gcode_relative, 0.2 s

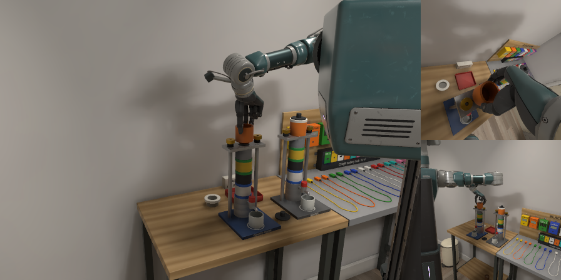R 296 -439 331, 0 0 -100, -21 -98 0, 52, tips 15 12 125, 24 79 126, 6 79 125, -10 42 56, -22 42 51. Base. Camera 169 578 595, 22 -93 -29, -97 -23 -1

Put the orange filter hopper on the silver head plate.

G91 G1 X0.2 Y0.4 Z-5.7 A0.0 B0.0 C0.0 S36.9
